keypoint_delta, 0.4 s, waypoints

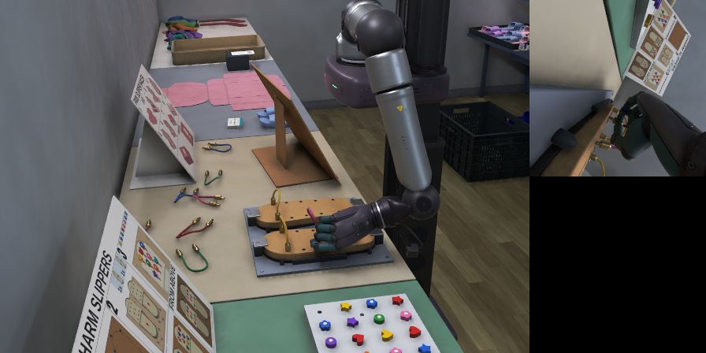R 83 634 1060, -73 34 59, -61 6 -79, 0, tips 18 39 105, 18 60 107, 6 45 63, -10 43 56, -22 41 51. Base. Camera 689, -2 42 91, 100 4 0

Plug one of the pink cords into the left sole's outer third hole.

R501505500502499503497500496t502514491i503487492m500500500r500500500l501499501 B500500500
